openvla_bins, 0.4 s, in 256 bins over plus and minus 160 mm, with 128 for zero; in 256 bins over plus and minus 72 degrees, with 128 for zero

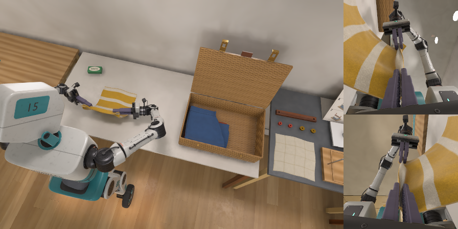R -378 -20 1393, -99 2 -10, -7 58 81, 8. L -551 -62 1409, 85 46 -26, 7 -58 -81, 5. Base. Camera 1412, 3 -44 -90

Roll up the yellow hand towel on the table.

130 117 124 100 122 130 16 130 118 124 100 121 131 0 128 128 128
